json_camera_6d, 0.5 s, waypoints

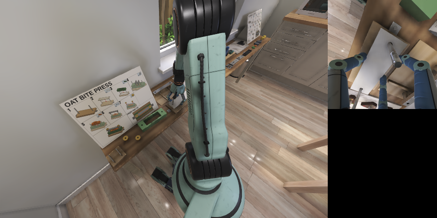R 89 -67 774, 1 59 80, -68 -59 44, 67, tips 0 -48 147, 32 21 146, -33 22 146. Base. Camera 628, 0 -59 -81
{"arm": {"position": [0.089, -0.067, 0.774], "rotation": [-0.736, 0.549, -0.396, -0.677, -0.588, 0.442], "gripper": 0.067, "thumb": [0.000, -0.048, 0.147], "index": [0.032, 0.021, 0.146], "middle": [-0.033, 0.022, 0.146]}, "base": [0.000, 0.000, 0.000]}

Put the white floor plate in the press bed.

{"arm": {"position": [0.089, -0.061, 0.782], "rotation": [-0.736, 0.550, -0.396, -0.677, -0.589, 0.441], "gripper": 0.052, "thumb": [0.000, -0.040, 0.146], "index": [0.030, 0.017, 0.145], "middle": [-0.030, 0.017, 0.146]}, "base": [0.000, 0.000, 0.000]}
